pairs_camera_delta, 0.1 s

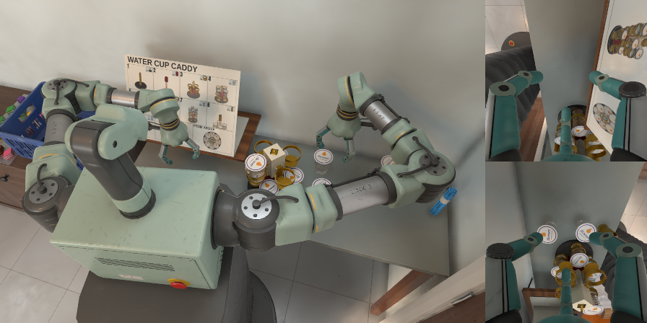R 300 -47 1039, 6 58 81, -67 63 -39, 81, tips 0 -49 147, 42 24 147, -42 25 147. L -210 -30 1132, 7 57 82, -22 -79 57, 82, tips 0 49 146, 42 -24 146, -43 -25 146. Base. Camera 1859, -7 -57 -82

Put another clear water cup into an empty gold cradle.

R: position x=+81 y=+3 z=+21 rotation rx=+1.0 ry=+7.0 rz=+9.3 grip=+1 thumb thumb_x=+0 thumb_y=+0 thumb_z=+0 index index_x=+0 index_y=+0 index_z=+0 middle middle_x=+0 middle_y=+0 middle_z=+0 | L: position x=+0 y=+0 z=+0 grip=+1 thumb thumb_x=+0 thumb_y=+0 thumb_z=+0 index index_x=+0 index_y=+0 index_z=+0 middle middle_x=+0 middle_y=+0 middle_z=+0 | base forward=+0 left=+0 turn_left=+0.0
